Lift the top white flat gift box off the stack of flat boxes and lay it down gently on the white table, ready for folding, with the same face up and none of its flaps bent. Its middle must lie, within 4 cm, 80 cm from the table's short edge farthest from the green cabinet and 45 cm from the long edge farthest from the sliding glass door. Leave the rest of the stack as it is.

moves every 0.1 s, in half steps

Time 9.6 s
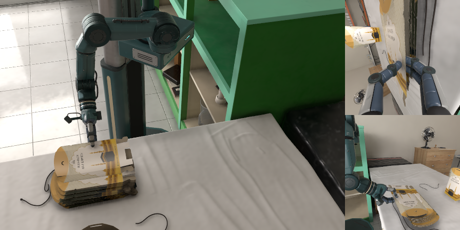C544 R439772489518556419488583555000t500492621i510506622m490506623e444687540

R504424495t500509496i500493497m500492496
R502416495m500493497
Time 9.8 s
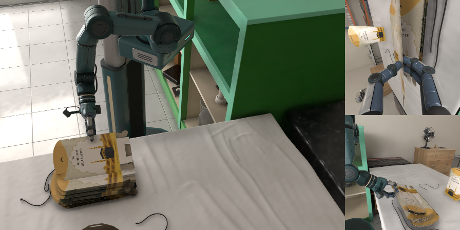C544 R439764489518557420488582555000t500493621i510505622m490505622e447679540

R503422497
R503436499
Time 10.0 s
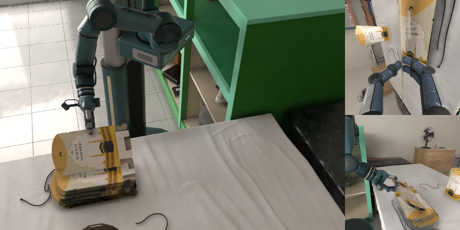C544 R439755488518557420488582555000t500492622i510505622m490505622e450672541

R502462501
hold
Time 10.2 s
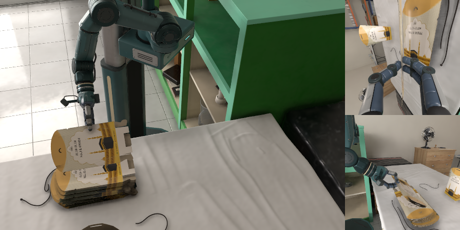C544 R439752488518557420488582555000t500492622i510505622m490505622e452668541

hold
hold
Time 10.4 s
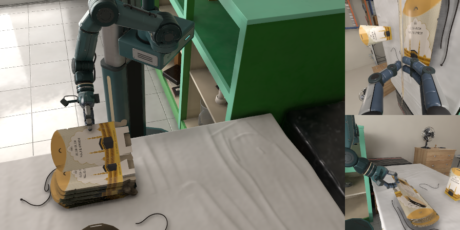C544 R439753488518556419488583555000t500492622i510505622m490505622e451668541

R525498493498498499500
R550498485498496499500
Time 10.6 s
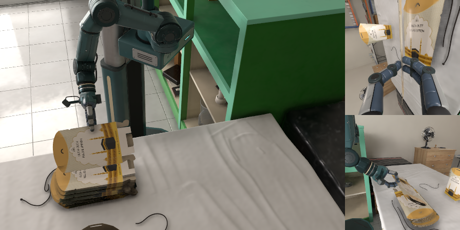C544 R443752487519556419488583554000t500492622i510505622m490505622e452668541

R571500478499494502500
R584500473499494502500
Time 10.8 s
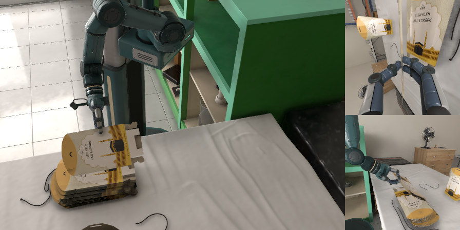C544 R451753484521556420486583554000t500492622i510505622m490505622e457667539

R592498470500494500500
R594498469500494500500
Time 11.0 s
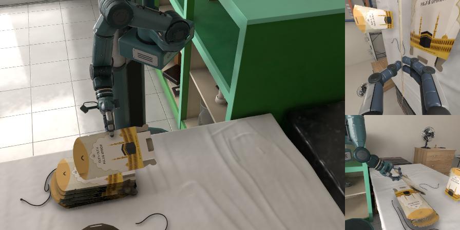C544 R461752481523556420485583554000t500492622i510505622m490505622e463666536

R596500470500492500500
R598498471500492500500
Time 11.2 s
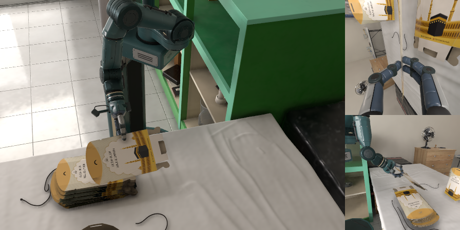C544 R472753477525556421483583554000t500492622i510505622m490505622e469666533

R596498470500494500500
R596498470498494499500
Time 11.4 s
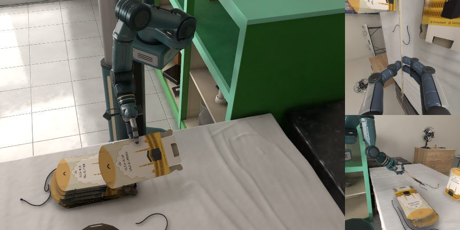C544 R482752474527556422482583553000t500492622i510505622m490505622e477665530

R596500470498492499500
R596500470500492500500
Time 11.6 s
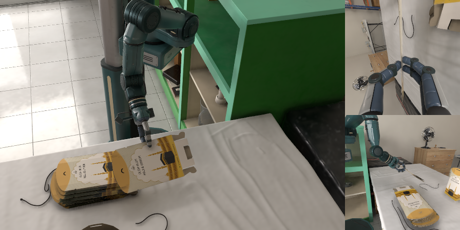C544 R493753470529556422480583552000t500492622i510505622m490505622e484666528

R596500470500494500500
R594502469500494500500
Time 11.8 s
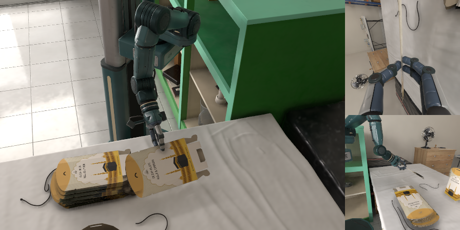C544 R504753467531556423479583552000t500492622i510505622m490505622e492666525

R594510469500494500500
R593518471500494500500
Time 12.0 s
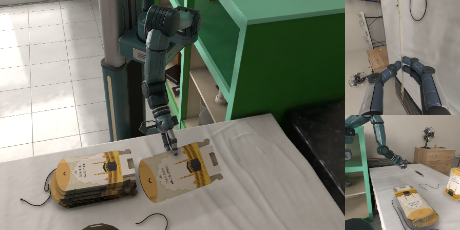C544 R515754463533556424478583552000t500492622i510505622m490505622e500667523

R591526472498494499500
R586534472498494499500
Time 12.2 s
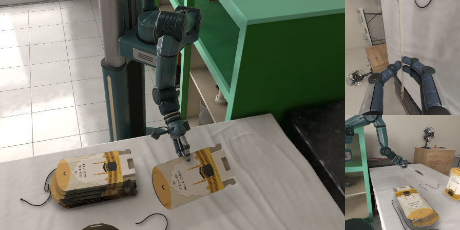C544 R525758460535556425477583551000t500492622i510505622m490505622e507671521

R584542473500494500500
R579548474500494500500
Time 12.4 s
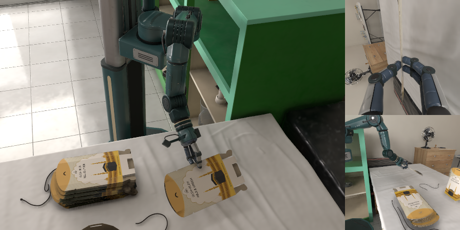C544 R534763456537556426476583550000t500492622i510505622m490505622e514676519

R571550478499494502500
R557548484
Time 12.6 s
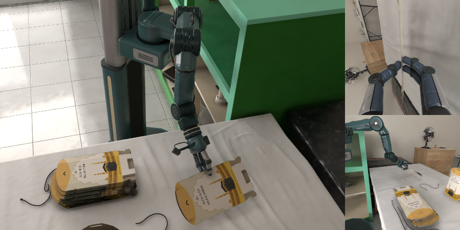C544 R542769454538556427474583550000t500492622i510505622m490505622e519682517

R531540489500498500500
R507534499
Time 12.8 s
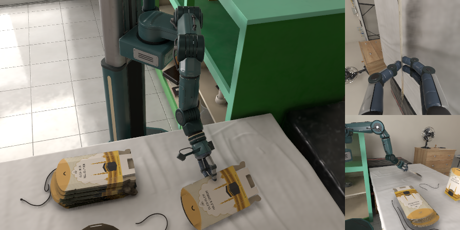C544 R545773453539556427474583550000t500492622i510505622m490505622e522687516

R495532507
R493532510504500502500
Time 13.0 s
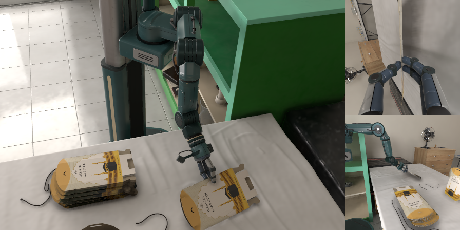C544 R544777454539557427474582550000t500492622i510505622m490505622e522690515

R490534513508500506500
R491536516514500508500
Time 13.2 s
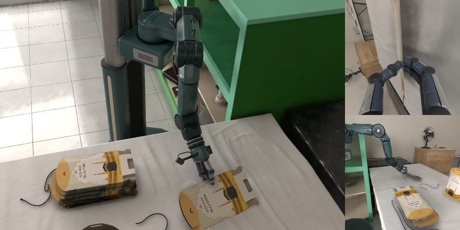C544 R543781455537560430471580553000t500492622i510505622m490505622e522692515

R492536514518502510500
R493534510519502511500
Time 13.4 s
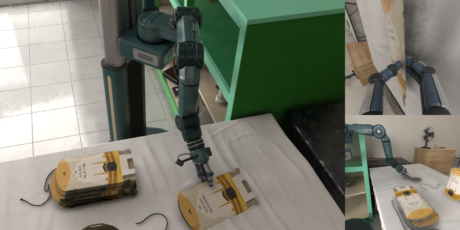C544 R543785457534567434469575559000t500493621i510506623m490506623e522693514

R495528507518500508500
R496520505513500506500
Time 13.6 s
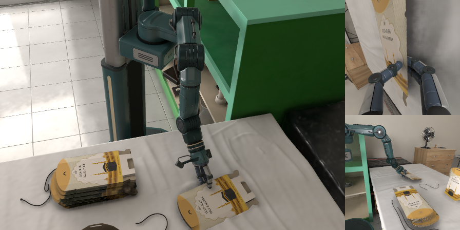C544 R542788457533571438467570563000t500493621i510507623m490506623e523694513

R497510503507500505500
hold
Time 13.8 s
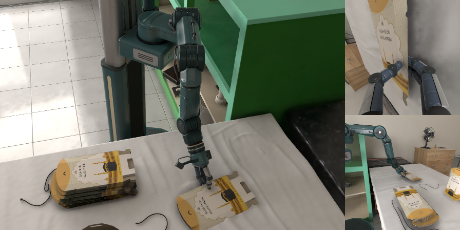C544 R542789457532573439466568564000t500493621i510507623m490507623e523694513

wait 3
R497500501
hold
hold
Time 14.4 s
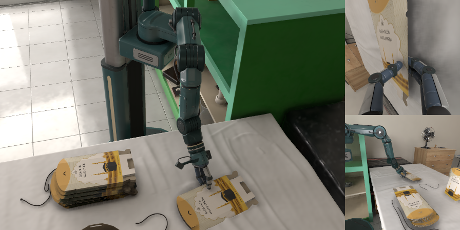C544 R542789457531573439466568564000t500493621i510507623m490507623e523694513

hold
R500500500t500504498i500496498m500495498
R501500498t500501500i500499500m500499500
Rt500498500i500501500m500501500
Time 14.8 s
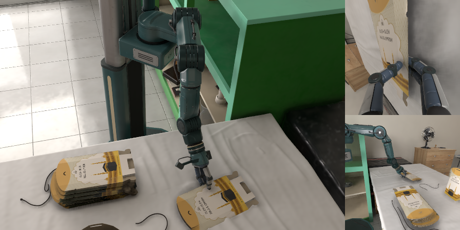C544 R542790457531573439466568564000t500493621i510508624m490508624e523695513

R499498502t500499500
R493498510t500498500i500501499m500501499
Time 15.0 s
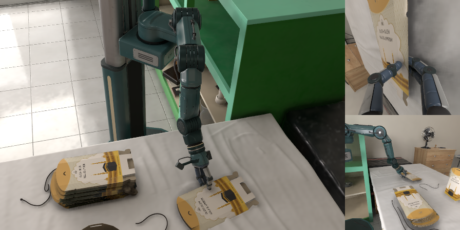C544 R542790457531573439466568565002t500492621i510509624m490509624e523695513

R489498519t500499500i500499499m500500499
R486496527t500491500i500509499m500509499
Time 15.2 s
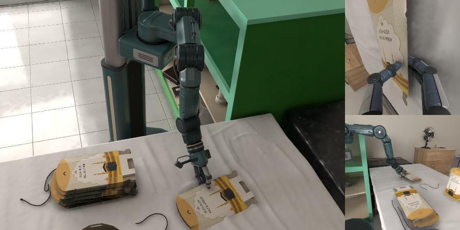C544 R541790459531573439466568565004t500491621i510509623m490509623e523694513

R482494531t500493501i500506500m500506500
R483488534t500489501i500510500m500510500
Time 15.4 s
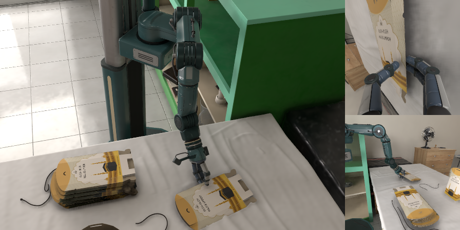C544 R539789462531573439466568565014t500486621i510514623m490514623e521693514

R482476536t500495501i500504500m500504500
R482454536t500493500i500507500m500507500
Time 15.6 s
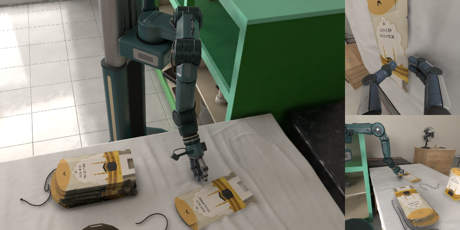C544 R538787466531573439466568565022t500481622i510518623m490518623e520689516

R482434531t500496500i500504500m500504500
R484422526t500494500i500506500m500506500
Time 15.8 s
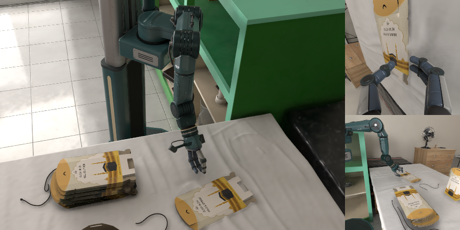C544 R536779470531573439466568564028t500478622i510521623m490521623e519682518

R487420520
R491434516t500494500i500506500m500506500
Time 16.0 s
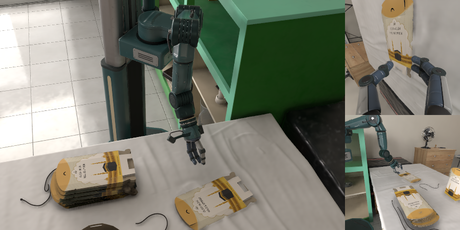C544 R534771472531573439466568564034t500475622i510523623m490523623e518674522

R496454509t500496500
R497476503
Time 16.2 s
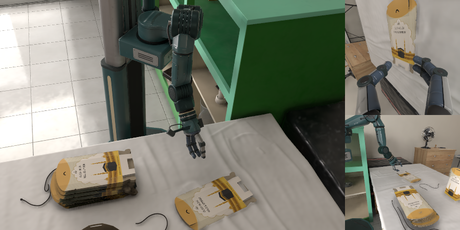C544 R534765473531573439466568565040t500472622i510526623m490526623e518669524

hold
hold
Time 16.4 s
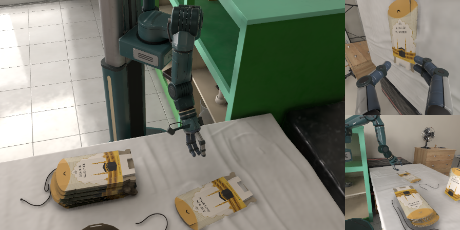C544 R534764473531573439466568565041t500471622i510527623m490527623e517668524

hold
hold
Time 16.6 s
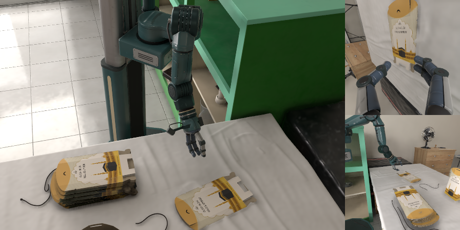C544 R534764473531573439466568565042t500471622i510528623m490528623e517668524

hold
hold
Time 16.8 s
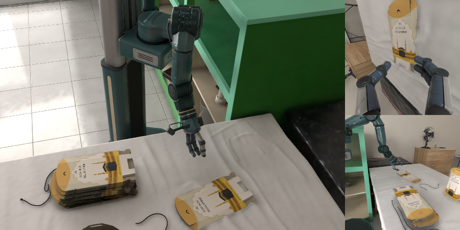C544 R534764473531573439466568565042t500471622i510528623m490528623e517668524

hold
hold
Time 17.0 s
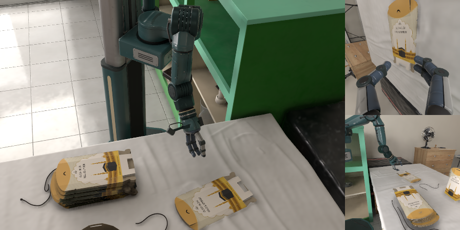C544 R534765473531573439466568565042t500471622i510528623m490528623e517668524

done
